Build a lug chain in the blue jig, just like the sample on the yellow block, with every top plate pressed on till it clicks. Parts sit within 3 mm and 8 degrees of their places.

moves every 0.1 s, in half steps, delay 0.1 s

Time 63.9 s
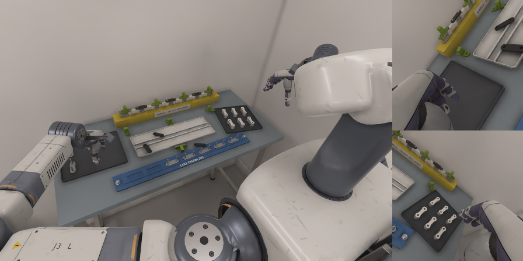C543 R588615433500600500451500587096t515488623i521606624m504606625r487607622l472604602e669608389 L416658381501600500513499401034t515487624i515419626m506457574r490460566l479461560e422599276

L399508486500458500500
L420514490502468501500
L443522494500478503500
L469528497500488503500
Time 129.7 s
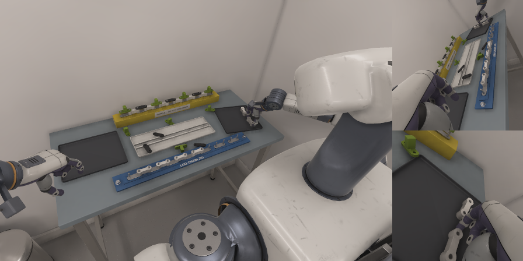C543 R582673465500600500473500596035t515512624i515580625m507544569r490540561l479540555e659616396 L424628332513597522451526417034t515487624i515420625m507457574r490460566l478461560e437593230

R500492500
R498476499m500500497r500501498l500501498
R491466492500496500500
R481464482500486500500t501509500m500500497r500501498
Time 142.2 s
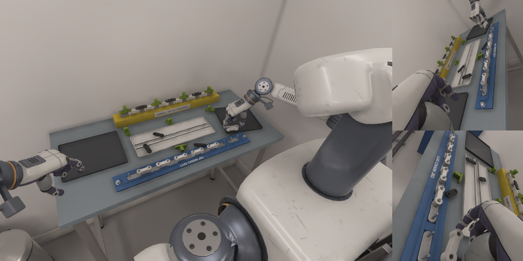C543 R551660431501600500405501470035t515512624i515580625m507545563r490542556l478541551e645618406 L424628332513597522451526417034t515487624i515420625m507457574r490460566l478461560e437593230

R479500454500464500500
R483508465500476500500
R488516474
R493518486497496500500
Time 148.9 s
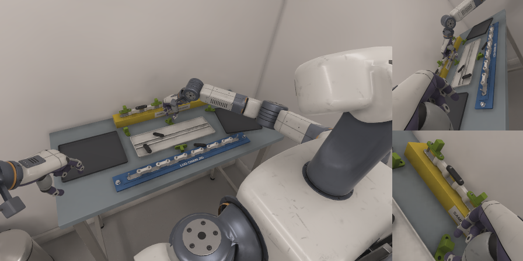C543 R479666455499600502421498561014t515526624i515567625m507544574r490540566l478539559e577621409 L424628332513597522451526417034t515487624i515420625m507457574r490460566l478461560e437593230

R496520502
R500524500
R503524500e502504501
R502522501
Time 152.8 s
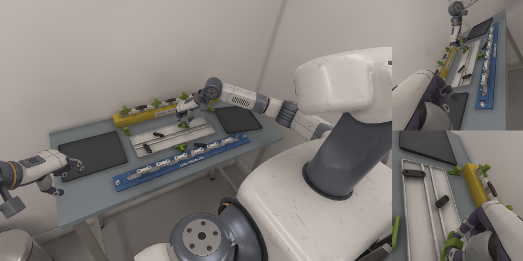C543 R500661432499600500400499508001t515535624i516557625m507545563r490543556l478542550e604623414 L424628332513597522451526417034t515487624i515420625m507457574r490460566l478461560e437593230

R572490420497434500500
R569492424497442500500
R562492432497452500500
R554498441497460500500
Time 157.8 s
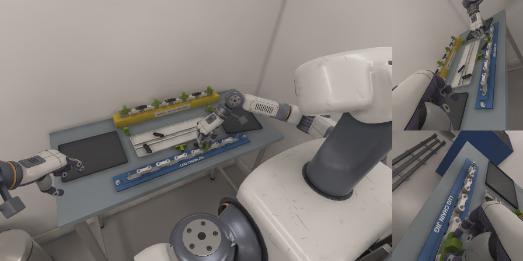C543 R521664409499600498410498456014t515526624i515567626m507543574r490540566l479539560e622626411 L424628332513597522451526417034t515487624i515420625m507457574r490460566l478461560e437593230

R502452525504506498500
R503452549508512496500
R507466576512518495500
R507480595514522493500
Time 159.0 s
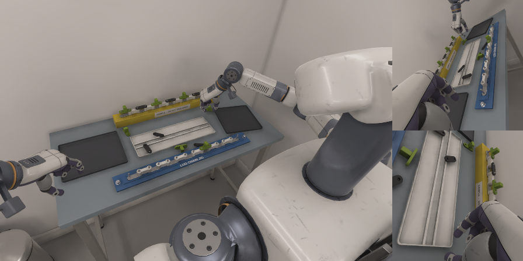C543 R526653460518595524402518502014t515527624i515567626m507543574r490540566l479539560e613613416 L424628332513597522451526417034t515487624i515420625m507457574r490460566l478461560e437593230

R505516593516522493500
R507528576515518494500
R508540553512514495500
R506546531508510496500
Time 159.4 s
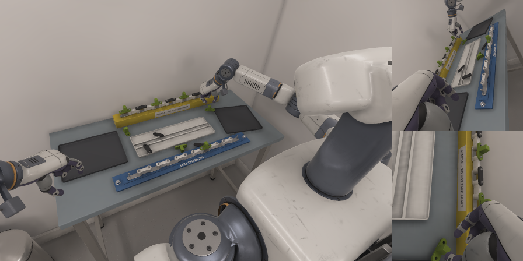C543 R528657478527591531404522519014t515527624i515567626m507543574r490540566l479539560e606613417 L424628332513597522451526417034t515487624i515420625m507457574r490460566l478461560e437593230

R503540515506506499500
R501528506
hold
hold
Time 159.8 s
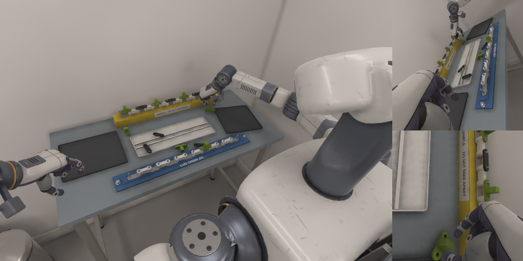C543 R529664481529590532405522523014t515527624i515567626m507543574r490540566l479539560e606616416 L424628332513597522451526417034t515487624i515420625m507457574r490460566l478461560e437593230

R500500500
hold
R502502501
R498510506501500498500
R497520510
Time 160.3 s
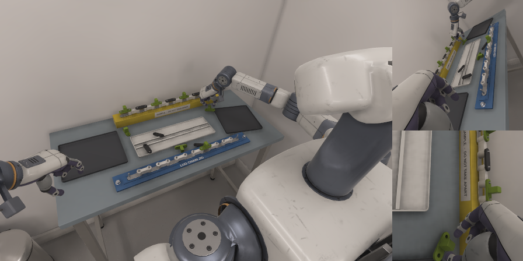C543 R529665482529590533405522523014t515527624i515567626m507543574r490540566l479539560e605616416 L424628332513597522451526417034t515487624i515420625m507457574r490460566l478461560e437593230

R500526513
R505526512
R508524509
R506520505
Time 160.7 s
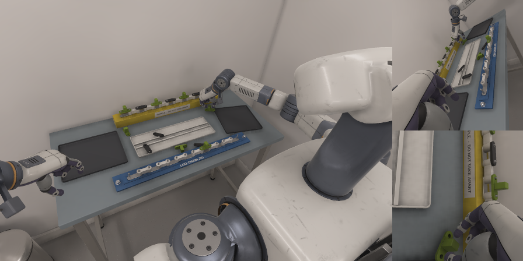C543 R529670484529590533405522523014t515527624i515567626m507543574r490540566l479539560e604618416 L424628332513597522451526417034t515487624i515420625m507457574r490460566l478461560e437593230

R503512503
R500504503
hold
hold
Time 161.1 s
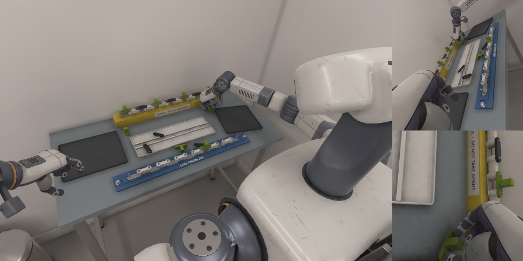C543 R530671484529590533405522523014t515527624i515567626m507543574r490540566l479539560e603619415 L424628332513597522451526417034t515487624i515420625m507457574r490460566l478461560e437593230

hold
Rt500505500i500494500
hold
Rt500505500i501494500
Rt500505500i501494500
Rt500504500i501494500
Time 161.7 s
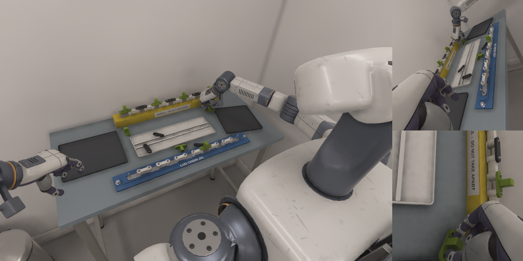C543 R530671484529590533405522523006t515532624i516561626m507543574r490540566l479539560e603619415 L424628332513597522451526417034t515487624i515420625m507457574r490460566l478461560e437593230

Rt500505500i501494500
Rt500505499i501493498
Rt502516494i503484493m500500498r500500497l500500498
Rt503526489i505475488m500500497l501500497
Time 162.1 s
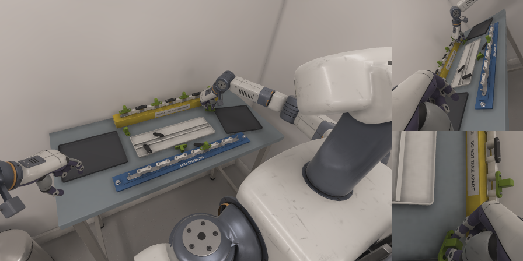C543 R530671484529590533405522523002t515533625i516558626m506543574r490540566l479539560e603619415 L424628332513597522451526417034t515487624i515420625m507457574r490460566l478461560e437593230

R500500500t503528487i505473486m500500497r500500497
Rt503528488i505473487m500500497r500500497l501501497
Rm500500497r500500497
Rm500500497r500500497l500500498
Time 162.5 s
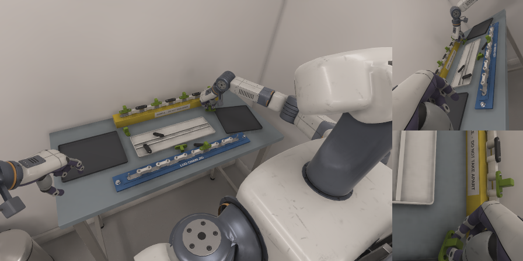C543 R530671484529590533405522523001t515535624i516557625m507544570r490540562l479540556e603619415 L424628332513597522451526417034t515487624i515420625m507457574r490460566l478461560e437593230

Rm500500497r500500497l500500498
hold
R500498500m500500497r500501497l500501498
R501486496
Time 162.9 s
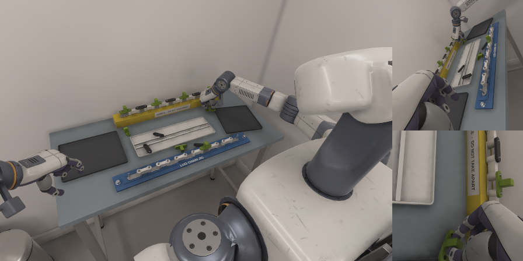C543 R530671484529590533405522523001t515535624i516557625m507544567r490540559l479540553e603619415 L424628332513597522451526417034t515487624i515420625m507457574r490460566l478461560e437593230

R506474487502498501500m500500497l500501498e522484505
R515468466499492504500
R528470445495486506500m500501498r499501499l500501499
R539476423491478508500
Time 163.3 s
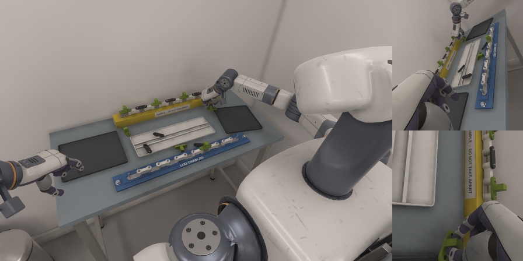C543 R532666478525591534404520518001t515535624i516557625m507544564r490541557l478541551e612617416 L424628332513597522451526417034t515487624i515420625m507457574r490460566l478461560e437593230

R546480408489468509500
R549484398488462511500t504528488r500502499
R552484395487458513500
R550484396486456514500
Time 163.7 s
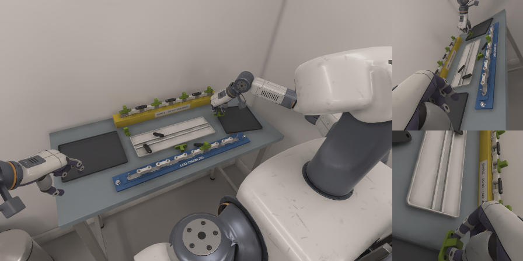C543 R541662458510594532401513492001t515535624i516557625m507545563r490543556l478542551e633618411 L424628332513597522451526417034t515487624i515420625m507457574r490460566l478461560e437593230

R549486398486458514500e585490467
R548488402487460513500
R546490408488464511500
R538494420489472509500
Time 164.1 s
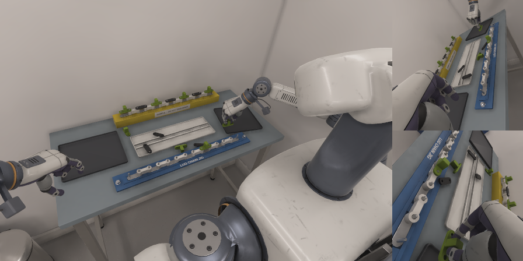C543 R551659438494597525406503465001t515535624i516557625m507545563r490543556l478542551e649616404 L424628332513597522451526417034t515487624i515420625m507457574r490460566l478461560e437593230

R530502433491480505500
R520512454495488503500
R511518475496494502500
R506514490
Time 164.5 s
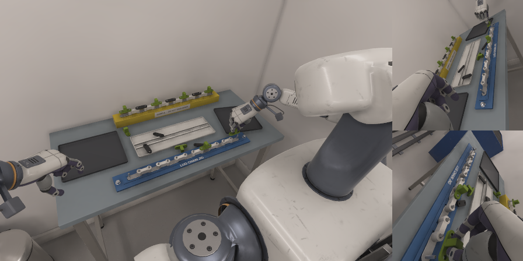C543 R555661428488597521410499456001t515535624i516557625m507545563r490543556l478542551e656615400 L424628332513597522451526417034t515487624i515420625m507457574r490460566l478461560e437593230

hold
hold
hold
R500506500508498506500
R503510500514496512500
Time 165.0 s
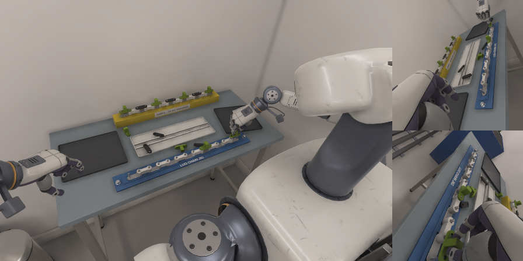C543 R555662427488597520411498455001t515535624i516557625m507545563r490543556l478542551e656615399 L424628332513597522451526417034t515487624i515420625m507457574r490460566l478461560e437593230

R504512498511496509500
R503512500
R500512500
R499510502
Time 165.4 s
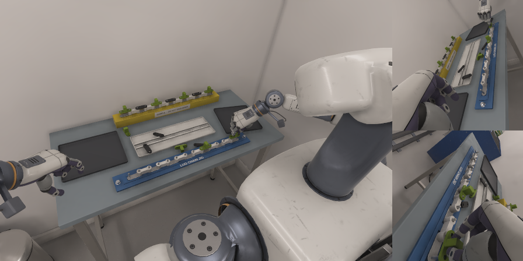C543 R556664427483595526412496453001t515535624i516557625m507545563r490543556l478542551e658616397 L424628332513597522451526417034t515487624i515420625m507457574r490460566l478461560e437593230

hold
hold
hold
R500512500
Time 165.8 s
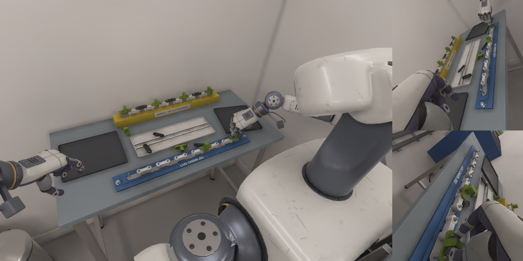C543 R555665428483595526412496453001t515535624i516557625m507545563r490543556l478542551e658616397 L424628332513597522451526417034t515487624i515420625m507457574r490460566l478461560e437593230

R500522500
R501528498
R500534500
hold
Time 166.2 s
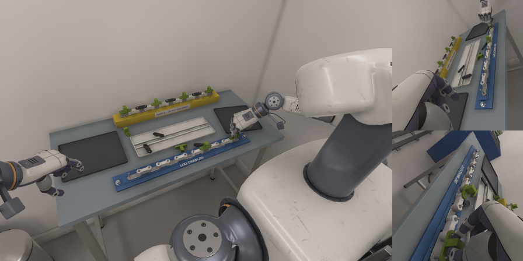C543 R556666427482595527411496454001t514535624i516557625m507545563r490543556l478542551e659616397 L425628332513597522451526417034t515487624i515420625m507457574r490460566l478461560e437593230

hold
R499520502
R499510502
R499506502
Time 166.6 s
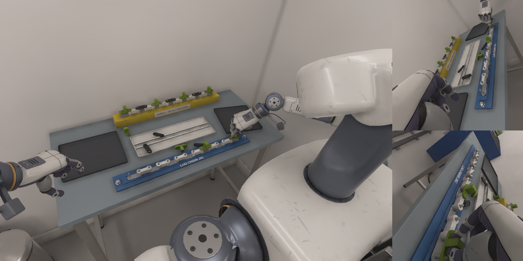C543 R556666427482595527411496454001t514535624i516557625m507545563r490543556l478542551e659616397 L425628332513597522451526417034t515487624i515420625m507457574r490460566l478461560e437593230

R500502500
R500502500
hold
hold
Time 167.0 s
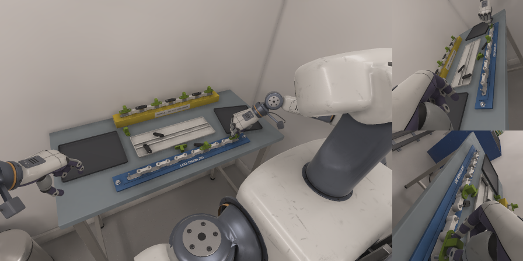C543 R555665427482595526412496454001t515535624i516557625m507545563r490543556l478542551e658616397 L424628332513597522451526417034t515487624i515420625m507457574r490460566l478461560e437593230

Rt502521492i504479491 L502506520500496500500t500494500i500506500
Rt501507498i501492498 L505514541498490499500t500488500i500512500
Rt500499500i500501500 L507522563498484499500t500488500i501512500
Rt500497500i500503500 L507528579497478500500t500498500i501503500
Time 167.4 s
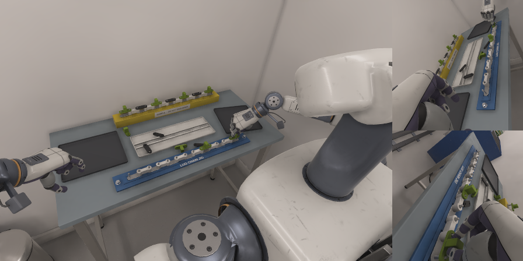C543 R556665427482595526412496453002t514534624i516558626m507545563r490543556l478542551e658616397 L425630337513597522455525415023t515480625i515427625m507457574r490460566l478461560e435594234

R500500500t501495500i500505500 L508532593497470500500t500496499i501505499m500500498r500500497l501499498
R500496500t501492500i500509500m500498503r500498504l501498502 L511536603497464500500t500500499i500501500m499500500r500500499l501500500
R500482500t501491500i499508500m500499507r500499503l500499503 L513538610497462500500t500495499i500506499m500500499r500500499l501500499
R506470499t500491500i499507499m500499505r500498507l501498506 L513536610496460502500m500500497r500499498l500500498
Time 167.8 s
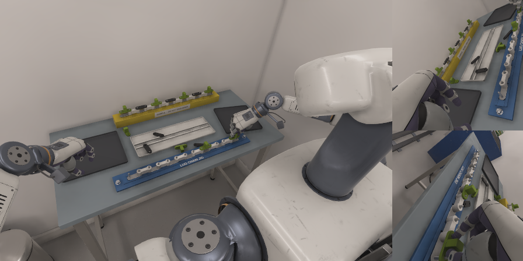C543 R556665427483595526412496453010t515529624i516564626m507544565r490542558l478541552e658616397 L427637357508597522474523406016t515475624i516432625m506457573r490460565l479461559e428597246

R518454500497504503500t500498500i499502500m500500503r500500504 L513538612496458502500t500501501i499500500m500500501r500500501l500500501
R536446501493508502500t500502500i500499500m500500502r500500504l500500503 L513536612497456500500t500498500i500502500m500500499r500500499l500499500
R557440506488516505500r500500502l500500502 L511534611497456500500t500501500i500499500m500500503r500500502l500500502
R573440509484520507500m500500502r500500502l500500502 L511534611496456502500t500496499i500504499m500500499r500500499l500500499
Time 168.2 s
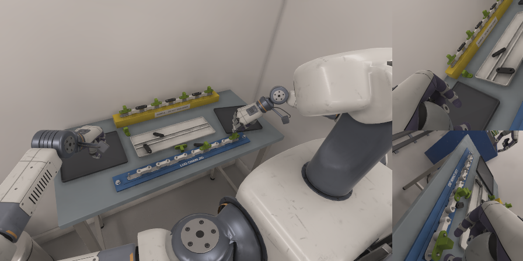C543 R560655427482596524410494457016t515525624i515568625m507543570r490541563l478540557e664610393 L429645379503598520502520402013t515474624i515435625m506457572r490460565l479461559e423603267

R585442511479526509500m499500502 L511536611496456502500t500500501i500498501m500500502r500500501l500500501e497524625
R591444513477528509500m499500502r500499501 L511538611496456502500r500500501e507526629
R592448512477528509500m500500502r500499501 L510538610496458502500e517524629
R593446513477528509500m500500502 L511538611496458502500
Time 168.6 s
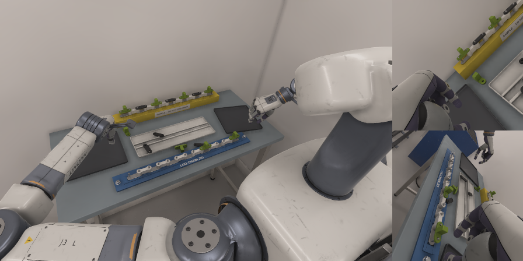C543 R578643429480597513404483476014t515526624i515567625m506543572r490541565l478539559e676598381 L431652402498599516531516406013t515473625i516433626m506457574r490460566l478461559e424608292

R588450513478526508500m500500502r500500501 L508536609497462503500i499500500
R579454511481522507500m500501502r500500501 L509534601497466503500
R568462510485516506500 L508534585497472503500
R556468508489512504500 L506532568499480502500
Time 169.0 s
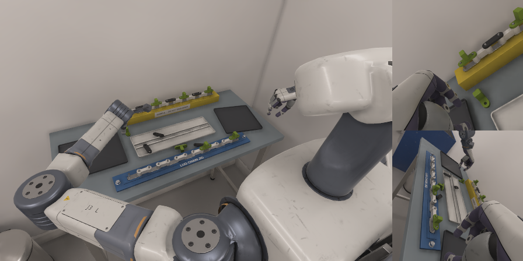C543 R595633431475597503403475496014t515526624i515567625m506543574r490540566l479539559e682588370 L433659423494599513553514416014t515473625i515433626m506457574r490460566l478461560e433613317

R541476503493508502500e511488475 L501528545499488502500
R530482502e506498487 L497524529
R517490501 L497516513
L499506504500498500500
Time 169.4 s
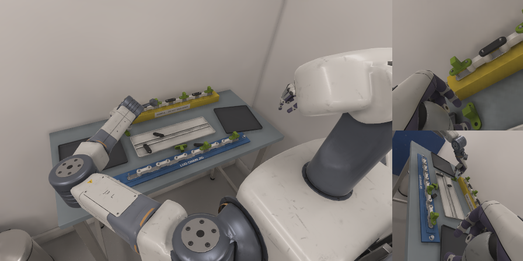C543 R603628432474597500403474502014t515526624i515567625m506544574r490540566l479539559e683587367 L433665432492599511559513420014t515473625i515433626m506457574r490460566l478461560e438615324

hold
hold
hold
hold
L492510506
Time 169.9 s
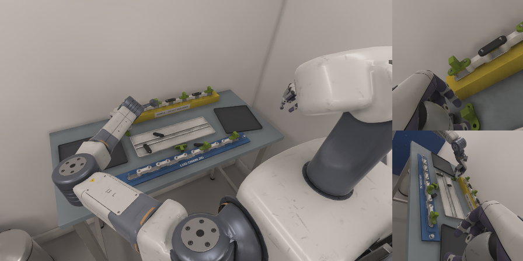C543 R603628432474597500403474501014t515526624i515567625m506544574r490540566l479539559e683587367 L434665432492599511560513421014t515473625i515433626m506457574r490460566l478461560e438615324

L487520513
L491528511
L496528507
L497526503
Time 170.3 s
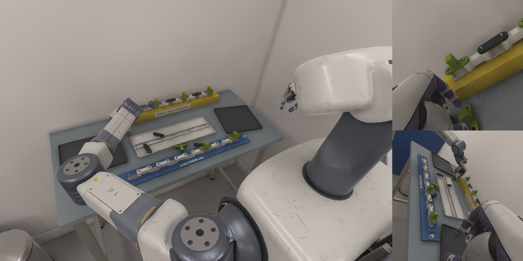C543 R603629432474597500403474501014t515526624i515567625m506544574r490540566l479539559e683587367 L432670434492599511560513421014t515473625i515433626m506457574r490460566l478461560e440617326

L499520502
L499512502
L500506500
hold
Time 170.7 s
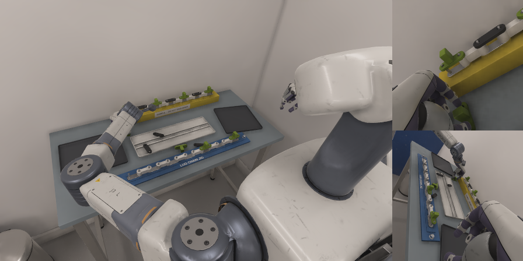C543 R603629432474597500403474501014t515526624i515567625m506544574r490540566l479539559e683587367 L431673434492599511560514421013t515473625i515433626m506457574r490460566l478461560e441618327

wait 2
Lt500494500i501507500
hold
Lt500494500i501507500
Lt500494500i501507500
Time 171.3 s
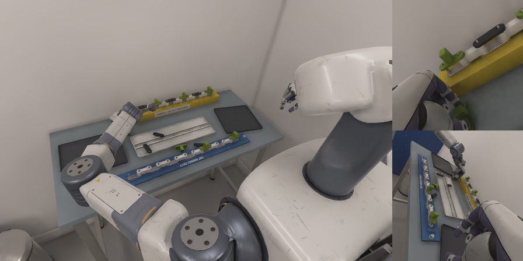C543 R603629432474597500403474501014t515526624i515567625m506544574r490540566l479539559e683587367 L431673434492599511560513421005t515468625i516439626m506457574r490460566l478461560e441618326

Lt500495500i500505500
Lt500498499i500503499
Lt501489496i502513495m500500499r500500499l501500499
Lt502478491i504523490m500500497r500500497l501500497
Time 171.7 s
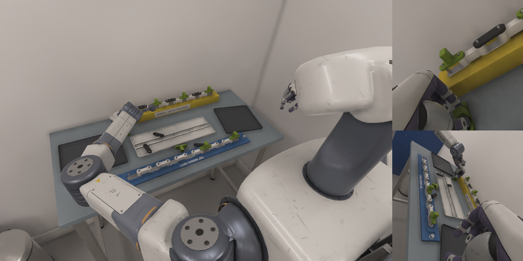C543 R603629432474597500403474501014t515526624i515567625m506544574r490540566l479539559e683587367 L431673434492599511560513421002t515466625i516441626m506457574r490460566l478461559e441618326

Lt503470487i505528486
Lm500500497r500500497
Li502528486m500500497r500500497l501500498
Lt507472488m500500497l501499498
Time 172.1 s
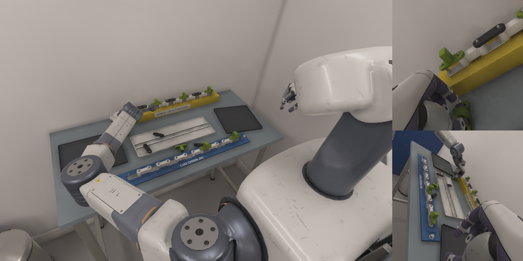C543 R603628432474597500403474501014t515526624i515567625m506544574r490540566l479539559e683587367 L431673434492599511560513421000t512465624i517443625m506457570r490460562l479461556e441618326

Li504527487m500500497r500500497l501499498
Lt508472488m500500497r500500497l500500498
hold
L500498500m500500497r500499497l500500498
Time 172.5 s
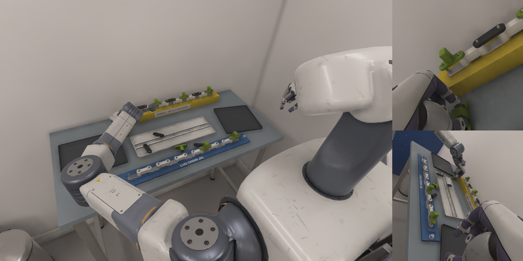C543 R603628432474597500403474501014t515526624i515567625m506544574r490540566l479539559e683587367 L431673434492599511560513421000t513465624i516443625m507457567r490460559l479460554e441618326

L500486500
L501470496e490480494
L506462484502508501500t507471487m500499498r500499499l500499499
L510464469500518500500
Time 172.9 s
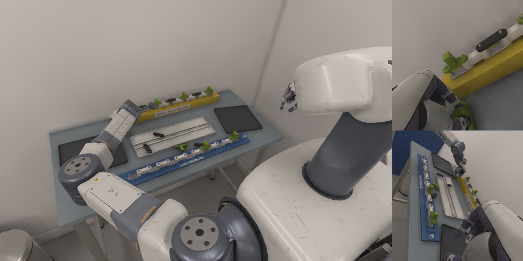C543 R603629432474597500403474501014t515526624i515567625m506544574r490540566l479539559e683587367 L432668433492599512558514420001t515465624i516443625m507456564r490459557l479460552e438616325

L515472450498530499500
L519476437498540499500m500499499r499499499l500499499
L524482424498550499500
L530486418498558499500e459480406
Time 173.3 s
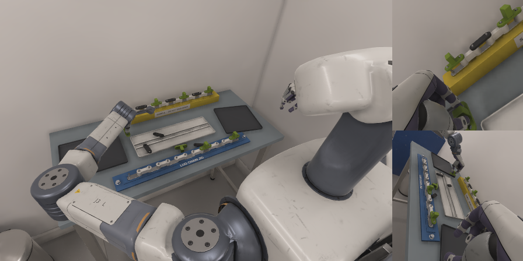C543 R603629432474597500403474501014t515526624i515567625m506544574r490540566l479539559e683587367 L436663421495599512535513407001t517465624i516442625m507455563r490458556l478458551e430613310

L531488414498564499500e465476408
L530490411498568499500t502472487r500499500e472476414
L529490412498570496500
L531490414498570496500
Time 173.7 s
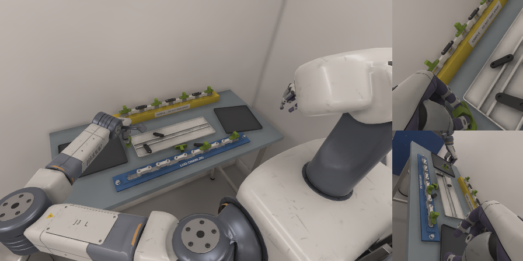C543 R603628432474597500403474501014t515526624i515567625m506544574r490540566l479539559e683587367 L443661403501599512490512401001t517465624i516442625m507455563r490457556l478458551e424609293

L532490412498570499500
L532490412498568499500
L531490416497562497500
L529494422498554496500
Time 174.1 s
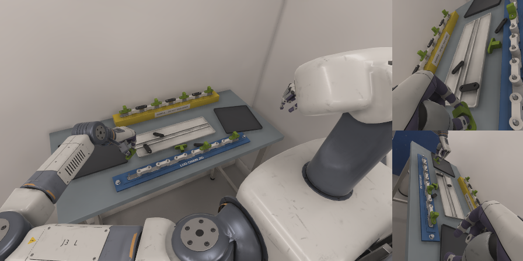C543 R603628432474597500403474501014t515526624i515567625m506544574r490540566l479539559e683587367 L449659385506599509447511416001t517465624i516442625m507455563r490457556l478458551e423608281

L522500433497542497500
L519504446498532499500
L514512462498520499500
L509518476
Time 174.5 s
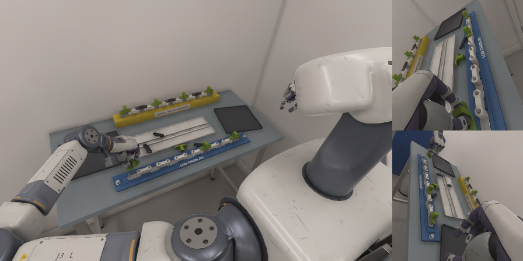C543 R603628432474597500403474501014t515526624i515567625m506544574r490540566l479539559e683587367 L453659373509599507429511431001t517465624i516442625m507455563r490457556l478458551e423609275

L505516488
hold
hold
hold
L499500502502512501500t502472488
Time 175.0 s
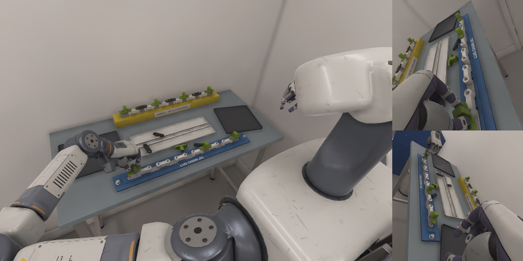C543 R603629432474597500403474501014t515526624i515567625m506544574r490540566l479539559e683587367 L454661372509599506428511431001t517465624i516442625m507455563r490457556l478458551e423609274

L499500502503524503500
L499502502503530503500e499500526
L499502502503530503500
L499500502503530503500
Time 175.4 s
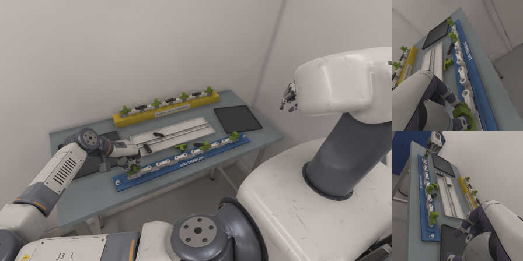C543 R603628432474597500403474501014t515526624i515567625m506544574r490540566l479539559e683587367 L454662372509599507418511444001t516465624i516442625m507455563r490457556l478458551e423610278

L500502500503528503500
L500504500500518503500
L500508500
L500510500
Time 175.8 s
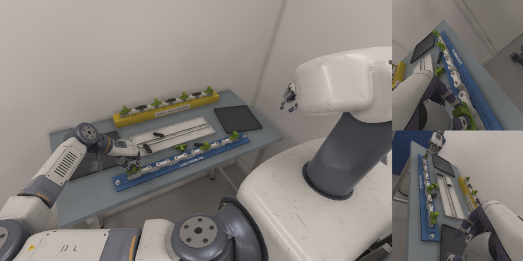C543 R603629432474597500403474501014t515526624i515567625m506544574r490540566l479539559e683587367 L454662372508599507410510458001t516465624i516442625m507455563r490457556l478458551e424611281

L498512499500500500500
L500510500
L500510500
hold
